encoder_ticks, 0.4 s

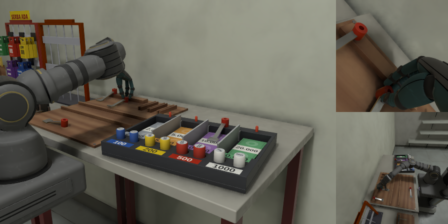R joints 15 75 84 70 -100 71 57, 612 211 30, -9 -1 -100, 100 3 -9, 13, tips 11 34 105, 19 60 107, 2 61 109. Torso joints 442. Base. Camera -235 -670 324, 76 59 -29, 61 -79 -1
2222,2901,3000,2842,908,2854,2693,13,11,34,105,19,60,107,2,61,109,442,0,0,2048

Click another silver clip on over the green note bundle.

2245,2889,3001,2897,909,2857,2725,0,11,44,101,18,57,106,2,54,106,442,0,0,2048
